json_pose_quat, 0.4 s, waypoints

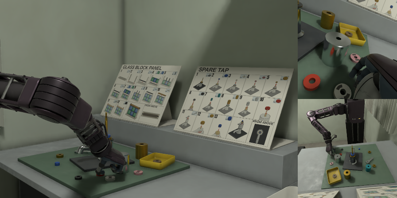R 451 -257 833, 6 34 -94, 98 -19 0, 26, tips 14 13 91, 14 66 92, 5 37 62, -8 34 56, -18 32 50. Camera -186 -1143 1202, 67 74 -11, 74 -67 1
{"arm": {"position": [0.451, -0.257, 0.833], "rotation": [0.112, -0.759, -0.627, -0.135], "gripper": 0.026, "thumb": [0.014, 0.013, 0.091], "index": [0.014, 0.066, 0.092], "middle": [0.005, 0.037, 0.062], "ring": [-0.008, 0.034, 0.056], "little": [-0.018, 0.032, 0.050]}}

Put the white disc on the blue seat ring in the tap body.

{"arm": {"position": [0.451, -0.255, 0.815], "gripper": 0.025, "thumb": [0.013, 0.015, 0.091], "index": [0.014, 0.063, 0.092], "ring": [-0.008, 0.034, 0.055]}}
